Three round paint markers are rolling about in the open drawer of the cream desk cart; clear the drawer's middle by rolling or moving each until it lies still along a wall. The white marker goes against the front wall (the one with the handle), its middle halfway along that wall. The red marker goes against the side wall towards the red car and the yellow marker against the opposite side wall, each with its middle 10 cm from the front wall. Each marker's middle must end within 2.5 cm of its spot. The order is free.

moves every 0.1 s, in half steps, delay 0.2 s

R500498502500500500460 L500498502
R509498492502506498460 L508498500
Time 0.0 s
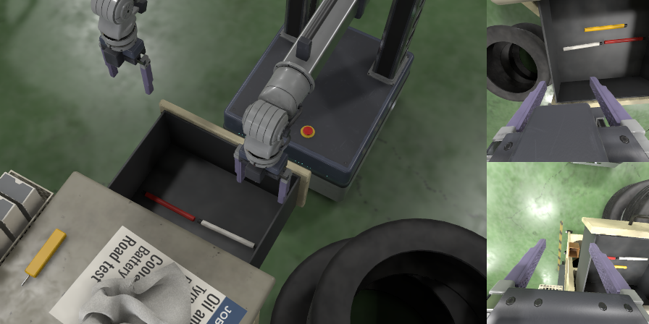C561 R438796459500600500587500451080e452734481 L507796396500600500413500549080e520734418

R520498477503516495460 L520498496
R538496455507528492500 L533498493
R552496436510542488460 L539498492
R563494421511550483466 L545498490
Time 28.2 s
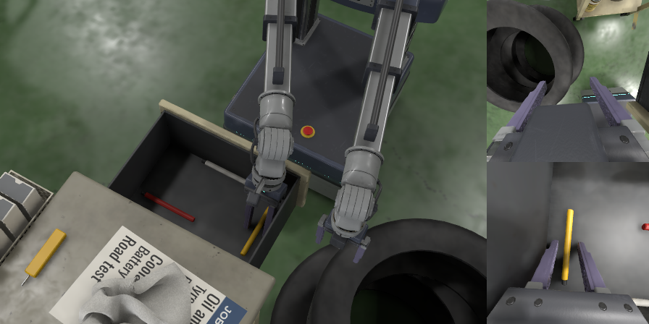C561 R506845394489592462413509548035e514787443 L551850385500600500413500549080e558787409

R488486509488500480500
R475490516494500489500
R463496520
R459502521503500505500
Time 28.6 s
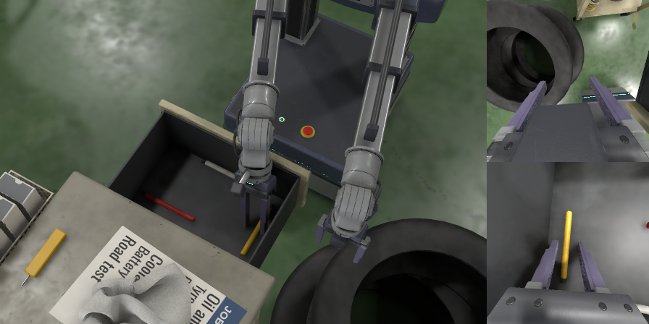C561 R504843395502589454416527547035e504787449 L551850385500600500413500549080e558787409

R467506519509500512500
R482508510513500522500
R497508503516500525500
R511504496512500520500
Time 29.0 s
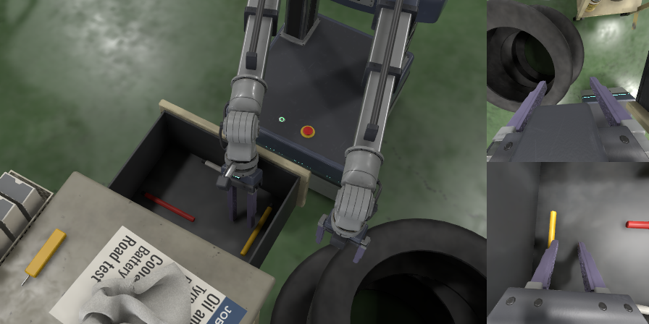C561 R497844399498590457415521548035e503787450 L551850385500600500413500549080e558787409

R521500492506500511500
R526498486
R532498485
R530498486
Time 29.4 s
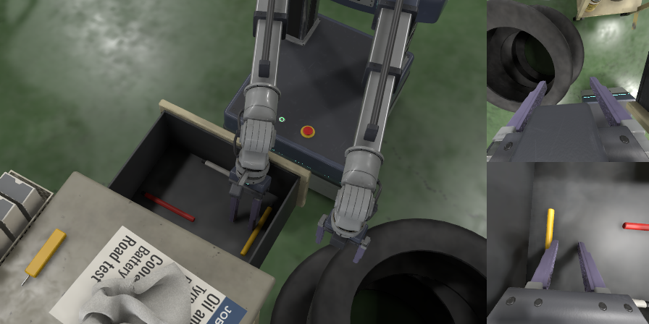C561 R499845397487592463413507549035e510787445 L551850385500600500413500549080e558787409

R526498488
R518498490
R513498493
R504498499
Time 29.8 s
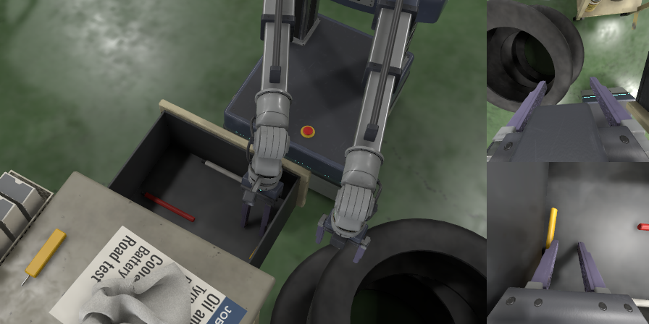C561 R505845394487592464413507549035e515787442 L551850385500600500413500549080e558787409

R497498503
R488498509
R482498512
hold
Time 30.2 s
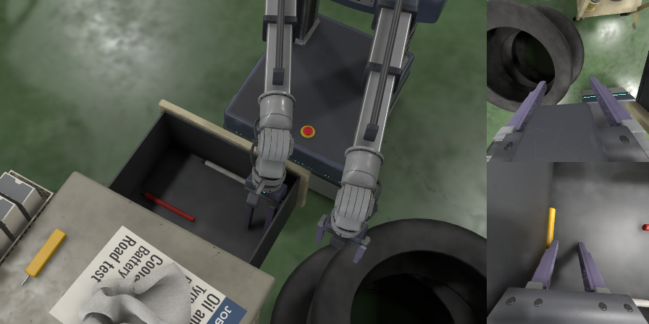C561 R506845393487592464413507549035e515787441 L551850385500600500413500549080e558787409

hold
hold
R485492499497512503500
R467488499491526506500
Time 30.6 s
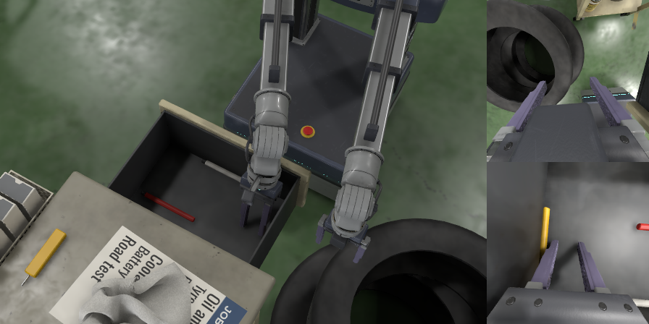C561 R504845395487592464413507549035e513787443 L551850385500600500413500549080e558787409

R447482501486542509500
R433478504484556512500
R428476509484564512500
R429478513488568511500
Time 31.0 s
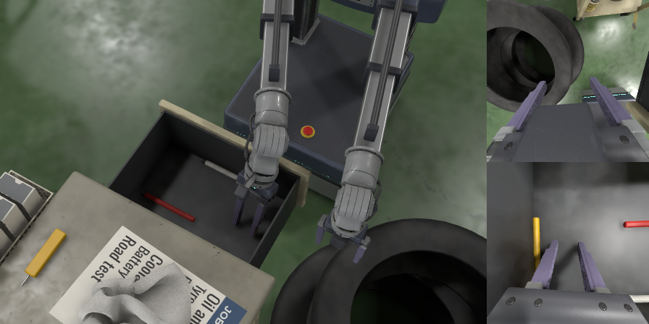C561 R495843395474589462425507566035e513787444 L551850385500600500413500549080e558787409

R430482519492568510500
R433486522493568508500
R434490526495568503500
R432494529494568501500
